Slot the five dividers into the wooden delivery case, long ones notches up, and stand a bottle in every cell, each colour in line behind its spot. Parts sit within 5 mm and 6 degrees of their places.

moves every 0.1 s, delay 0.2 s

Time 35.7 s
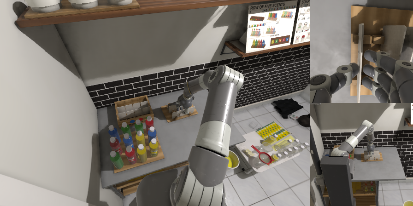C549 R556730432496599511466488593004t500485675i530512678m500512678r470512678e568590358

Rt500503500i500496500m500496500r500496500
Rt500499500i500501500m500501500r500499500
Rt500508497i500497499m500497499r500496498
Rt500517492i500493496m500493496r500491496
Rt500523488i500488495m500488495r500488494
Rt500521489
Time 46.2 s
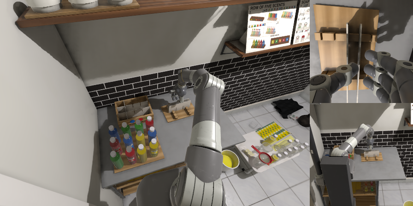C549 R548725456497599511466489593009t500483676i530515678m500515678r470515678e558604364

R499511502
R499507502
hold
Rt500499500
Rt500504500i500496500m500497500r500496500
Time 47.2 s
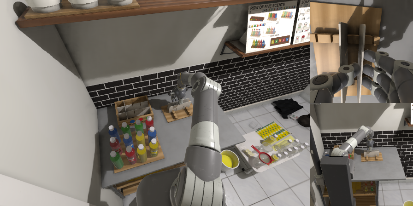C549 R547730456497599511466489593002t500487676i530512678m500512678r470511678e557609365

Rt500505498i500498499m500499499r500497499
Rt500515494i500494497m500496498r500494497
Rt500523489i500488495m500491496r500489496
R500498500t500524487i500487494m500489495r500488494
R500489500t500523488i500487494m500488495r500487494
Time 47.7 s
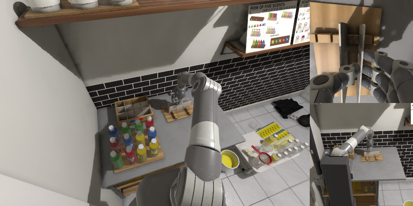C549 R547730456496599511466489593000t500488676i530510678m500510678r470509678e557609365

R500479500
R497471499500499500500e504479496
R491468497500496501500
R480469495500490500500
R469473493499485500500
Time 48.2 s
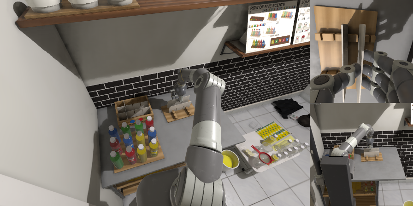C549 R546719456496599511463488592000t500489675i530509678m500509677r470509678e559600363

R463479492499482500500
R462484491500482500500
R463487491500482500500
R464489492499482500500
R463491492499482500500
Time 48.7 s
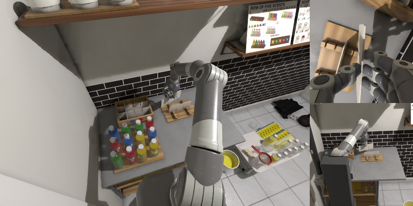C549 R527707451493599510436488576000t500489675i530509678m500509677r470509678e554589362

R463492492500483500500
R463492492500483501500e491498501
R463492492499482501500e490501502
R463493492499482500500e488501502
R463493492500482500500e486499502
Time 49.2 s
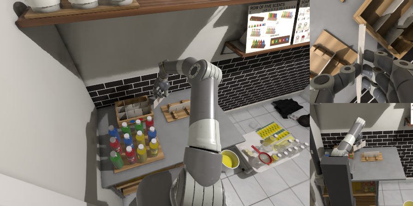C549 R506703446490599506414488550000t500489675i530509678m500509677r470509678e547587362

R463493491500482500500e485499501
R463493492500483500500
R463494492500483501500
R463495492500482501500
R463495491500482500500
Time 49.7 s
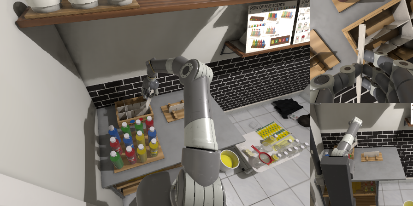C549 R485699441488599502402488517000t500489675i530509678m500509677r470509678e539587363

R463496491500482500500
R463499492500482500500
R464504492500483500500
R466511492500484500500
R471517494500486500500
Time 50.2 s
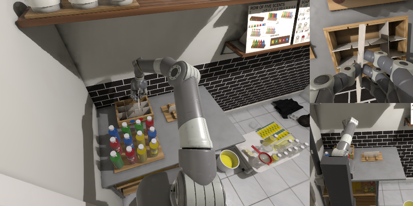C549 R467698437488599498402488486000t500489675i530509678m500509677r470509678e529589364

R482521496500492501500
R494520499
R501511500
R501503500501500500500
hold
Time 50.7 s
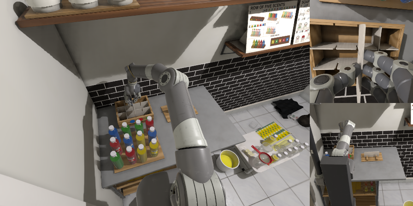C549 R457707434488599496405487470000t500489675i530509678m500509677r470509678e520598365

hold
hold
R500502500
R500504500
R500505500500499499500
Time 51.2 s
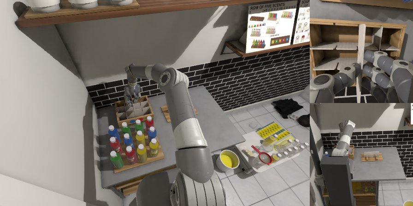C549 R457707434488599497405488470000t500489675i530509678m500509677r470509678e520598365

R500505501
R500505500
R500505500
R500505500
R500505500
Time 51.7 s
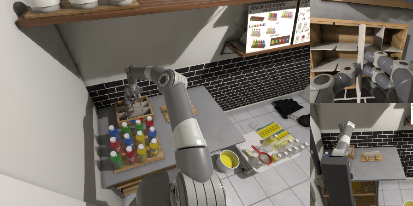C549 R457711434489599497406489469000t500489675i530509678m500509677r470509678e519601366

R501504500
R501504500
Re504504501
hold
R500500500
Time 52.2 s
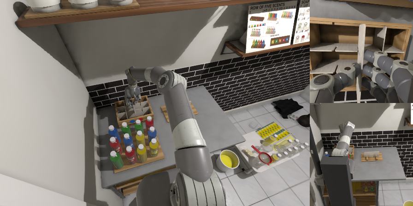C549 R457713434489599497406489469000t500489675i530509678m500509677r470509678e519602366

hold
R499502500
R500509500
R501517500
R500525500
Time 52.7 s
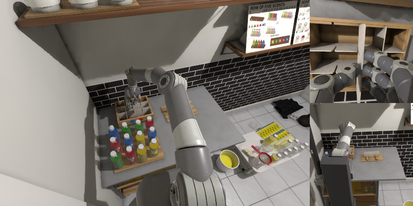C549 R457715434489599497406489469000t500489675i530509678m500509677r470509678e519604366

R500528500501500500500
R500526499
R501520500
R500514500
R500510500
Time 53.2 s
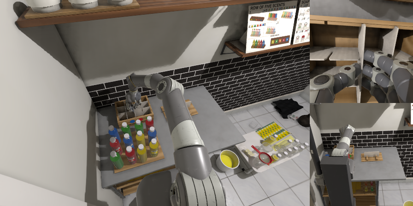C549 R457728434489599497406489469000t500489675i530509678m500509677r470509678e517613367

hold
R500501500
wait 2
R500500500t500511495i500493497m500494497r500494498
Rt500501500i500499500m500499500r500499500
R500499500t500498500i500501500m500502500r500501500
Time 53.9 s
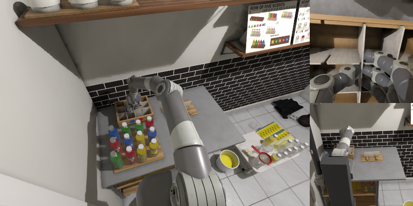C549 R457730434489599497406489469000t500489675i530510678m500510677r470509678e517615367

R500497500t500497500i500503500m500503500r500503500
R501488500t500497499i500504499m500504499r500504499
R503477500500502500500i500503500m500503500
R514470501500507500500t500498500r500503500
R527471503500512500500
R536477505499516500500t500498500i500501500m500501500
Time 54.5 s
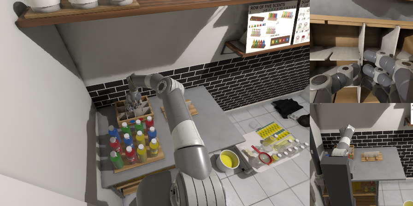C549 R458723434489599498405489471006t500485675i530514678m500514677r470513677e520607367

R538485505499518500500t500498500i500501500
R538490505499518500500m500501500r500501500e528485497
R539492505500518500500
R539494505500518500500
R538495505500518500500
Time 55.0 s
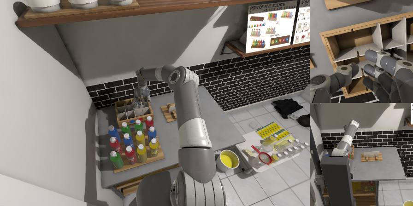C549 R475714437489599501401489499008t500483675i530515678m500515678r470515678e533597366

R538496505499518500500
R538497505499518500500
R539497505500518500500t500500501
R539497505500518500500
R538497505500518500500
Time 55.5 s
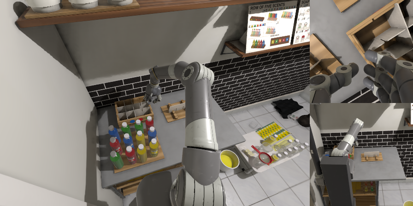C549 R499711440490599505408489537009t500483675i530515678m500515678r470515678e546589363

R538498505500517500500e518496495
R538498505500518500500
R538498505499518500500
R538499505500518500500
R538501505500518500500
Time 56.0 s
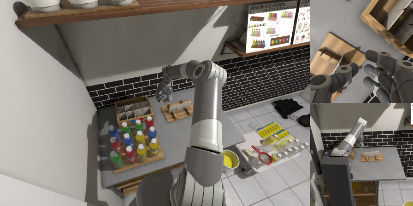C549 R518710443491599508424488564009t500482676i530515678m500515678r470515678e553587361

R538503505500518500500
R539505505500518500500
R537511505500517500500
R534517504500516500500
R523522503500511500500
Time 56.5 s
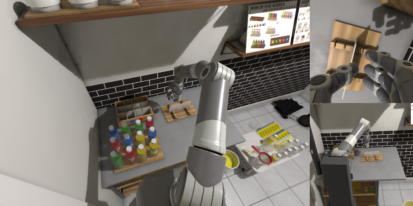C549 R540711447494599510451488586009t500483676i530515678m500515678r470515678e560587359

R510522501500505500500
R502513501
R500504500
hold
hold
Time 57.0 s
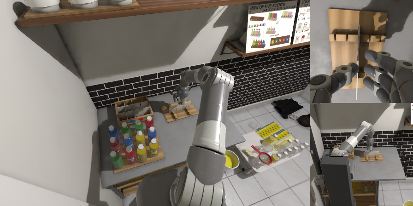C549 R550721448495599510467489594009t500483676i530515678m500515678r470515678e563595361

R501507499e502504500
R501514497e504509501
R500516497e502510502
R500514500e499509502
R499513502e498511503
